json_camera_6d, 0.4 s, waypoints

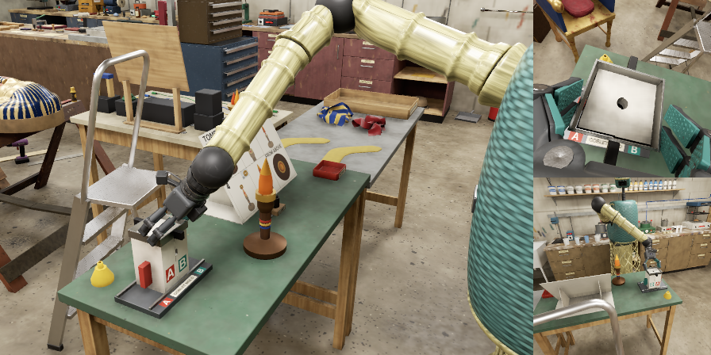R -243 114 1104, -57 58 58, 46 -36 81, 103. Camera 733, 1 -91 -41
{"arm": {"position": [-0.243, 0.114, 1.104], "rotation": [-0.680, -0.730, 0.066, 0.462, -0.357, 0.812], "gripper": 0.103}}

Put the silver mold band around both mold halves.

{"arm": {"position": [-0.242, 0.119, 1.105], "rotation": [-0.679, -0.731, 0.065, 0.462, -0.356, 0.812], "gripper": 0.091}}
